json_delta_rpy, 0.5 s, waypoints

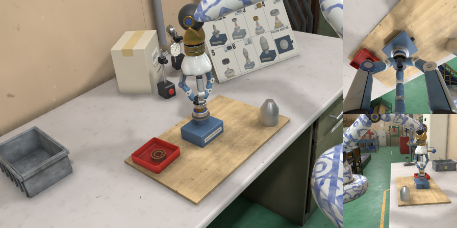R 582 -118 158, 0 0 -100, -100 -2 0, 25, tips 0 -21 146, 18 11 147, -17 10 146. Base. Camera 190 803 736, 40 -75 -53, -91 -40 -12

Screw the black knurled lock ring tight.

{"arm": {"position": {"x": 0.3, "y": 0.3, "z": 0.3}, "rotation": {"roll": 0.0, "pitch": 0.0, "yaw": -44.2}, "grip": 0.07, "thumb": {"thumb_x": 0.0, "thumb_y": 7.9, "thumb_z": -3.0}, "index": {"index_x": -10.9, "index_y": -5.9, "index_z": -5.0}, "middle": {"middle_x": 8.8, "middle_y": -5.6, "middle_z": -4.1}}, "base": {"forward": 0.1, "left": 0.0, "turn_left": 0.0}}
